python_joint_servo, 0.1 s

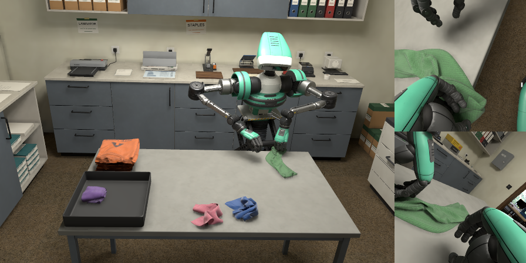R joints 18 91 -29 126 78 -17 0, 473 -236 60, 28 21 -94, 75 57 35, 26, tips 15 27 124, 21 67 125, 4 67 125, -13 68 121, -27 70 110. L joints 96 18 -96 100 78 -74 39, 412 -53 30, -30 30 -90, -64 64 43, 19, tips 15 -29 124, 21 -64 126, 4 -64 125, -13 -65 122, -27 -67 110. Torso joints 215. Base. Camera 2064 -1025 1012, -87 23 -44, 24 97 3
right.servo_j([0.314, 1.581, -0.497, 2.195, 1.364, -0.288, 0.004])
right.gripper.move(0.026)
right.move_thumb(0.015, 0.027, 0.124)
right.move_index(0.021, 0.067, 0.125)
right.move_middle(0.004, 0.067, 0.125)
right.move_ring(-0.013, 0.068, 0.121)
right.move_little(-0.027, 0.070, 0.110)
left.servo_j([1.675, 0.319, -1.682, 1.749, 1.367, -1.291, 0.680])
left.gripper.move(0.019)
left.move_thumb(0.015, -0.029, 0.124)
left.move_index(0.021, -0.064, 0.126)
left.move_middle(0.004, -0.064, 0.125)
left.move_ring(-0.013, -0.065, 0.122)
left.move_little(-0.027, -0.067, 0.110)
torso.move(0.215)
base.move(0.000, 0.000, 0.000)

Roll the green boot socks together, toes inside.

right.servo_j([0.314, 1.581, -0.497, 2.196, 1.363, -0.289, 0.005])
right.gripper.move(0.025)
left.servo_j([1.666, 0.397, -1.688, 1.864, 1.261, -1.213, 0.743])
left.gripper.move(0.023)
left.move_thumb(0.015, -0.028, 0.124)
left.move_index(0.021, -0.065, 0.126)
left.move_middle(0.005, -0.066, 0.125)
left.move_ring(-0.013, -0.066, 0.122)
left.move_little(-0.027, -0.068, 0.110)
